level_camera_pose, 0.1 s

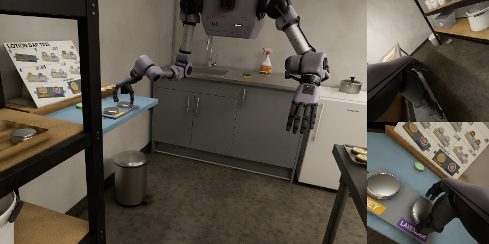R -280 382 1359, 0 100 0, -95 0 30, 73, tips 15 2 124, 24 90 126, 5 89 126, -11 40 66, -27 38 60. L 398 286 871, 0 100 0, 48 0 88, 96, tips 15 12 123, 26 -105 124, 5 -106 125, -16 -106 122, -40 -102 103. Base. Camera 424, 2 33 94, 100 -7 0
R430595590500600500405500530073t500500500i500500500m500500500r500500500l500500500 L599572468500600500548500588096t500500500i500500500m500500500r500500500l500500500 B500500500

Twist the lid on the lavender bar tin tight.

R430595590500600500401500490056t500511500i499491500m500495500
